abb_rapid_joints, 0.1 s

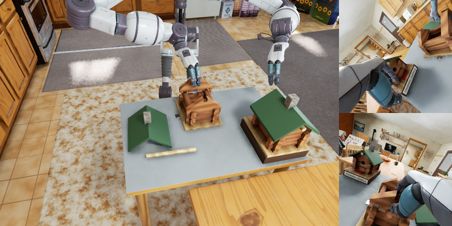R joints 111 32 -115 135 12 -77 116, 554 71 152, 24 26 -93, 95 15 29, 18, tips 21 38 153, 30 77 154, 6 78 154. L joints -5 61 25 132 48 -51 5, 555 443 173, 31 14 -94, -89 38 -24, 36, tips 22 -30 153, 30 -86 154, 5 -86 154. Torso joints 471. Base. Camera 1473 -38 823, -72 -2 -69, -2 100 0
T_ROB_R: MoveAbsJ [111.1,32.1,-114.8,135.2,11.9,-76.7,115.9], vmax, fine, tool0;
T_ROB_R: g_MoveTo 18.4;
T_ROB_R: Set_thumb [21.4,38.3,153.0];
T_ROB_R: Set_index [30.1,76.6,154.3];
T_ROB_R: Set_middle [5.9,77.6,154.1];
T_ROB_L: MoveAbsJ [-5.5,61.1,25.2,132.1,48.2,-51.3,4.6], vmax, fine, tool0;
T_ROB_L: g_MoveTo 35.8;
T_ROB_L: Set_thumb [21.7,-29.9,153.4];
T_ROB_L: Set_index [29.6,-86.0,154.3];
T_ROB_L: Set_middle [5.3,-86.2,153.9];
Set_torso [470.6];
Set_base [0.0,0.0,0.0];

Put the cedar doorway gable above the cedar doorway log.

T_ROB_R: MoveAbsJ [108.2,31.6,-117.3,136.1,0.8,-80.8,117.9], vmax, fine, tool0;
T_ROB_R: g_MoveTo 3.5;
T_ROB_R: Set_thumb [24.4,64.9,143.3];
T_ROB_R: Set_index [29.4,59.0,148.1];
T_ROB_R: Set_middle [6.2,69.1,150.6];
T_ROB_L: MoveAbsJ [-5.5,61.2,25.2,132.1,48.2,-51.3,4.6], vmax, fine, tool0;
T_ROB_L: g_MoveTo 35.9;
T_ROB_L: Set_thumb [21.8,-29.9,153.5];
T_ROB_L: Set_index [29.6,-86.7,154.3];
T_ROB_L: Set_middle [5.3,-86.1,153.9];
Set_base [0.0,0.1,0.0];
